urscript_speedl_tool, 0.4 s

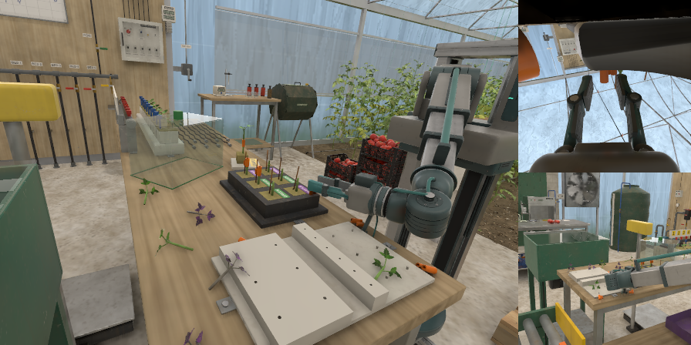R 161 240 590, -74 7 67, -67 0 -74, 33. Camera 1174, 2 35 94, 100 -7 0

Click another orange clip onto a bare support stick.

speedl(in_tool([-0.013, 0.005, 0.011, 0.03, 1.49, 0.06]), a=5)
rq_move(167)
